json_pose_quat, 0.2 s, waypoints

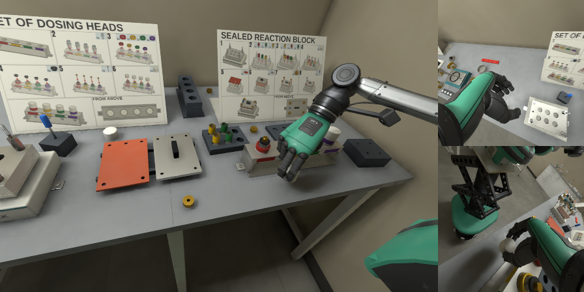R 362 -360 59, -1 0 -100, -29 96 0, 30, tips 15 24 124, 24 69 125, 6 69 126, -10 42 56, -22 42 51. L 616 381 336, -5 -36 -93, -84 -48 23, 44, tips 15 -17 124, 21 -76 125, 4 -76 125, -12 -76 122, -28 -78 110. Base. Head -26 30. Camera 182 -40 390, 64 -38 -67, -43 -90 10
{"right": {"position": [0.362, -0.360, 0.059], "rotation": [0.003, 0.146, -0.989, 0.000], "gripper": 0.030, "thumb": [0.015, 0.024, 0.124], "index": [0.024, 0.069, 0.125], "middle": [0.006, 0.069, 0.126], "ring": [-0.010, 0.042, 0.056], "little": [-0.022, 0.042, 0.051]}, "left": {"position": [0.616, 0.381, 0.336], "rotation": [0.173, 0.859, -0.477, 0.066], "gripper": 0.044, "thumb": [0.015, -0.017, 0.124], "index": [0.021, -0.076, 0.125], "middle": [0.004, -0.076, 0.125], "ring": [-0.012, -0.076, 0.122], "little": [-0.028, -0.078, 0.110]}, "base": [0.000, 0.000, 0.000], "head": [-0.452, 0.525]}

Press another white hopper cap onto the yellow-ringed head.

{"right": {"position": [0.362, -0.360, 0.073], "rotation": [0.002, 0.095, -0.995, -0.003], "gripper": 0.015, "thumb": [0.016, 0.039, 0.121], "index": [0.023, 0.061, 0.124], "middle": [0.006, 0.060, 0.123], "ring": [-0.010, 0.043, 0.056]}, "left": {"position": [0.616, 0.380, 0.336], "thumb": [0.015, -0.017, 0.125], "little": [-0.028, -0.079, 0.110]}}
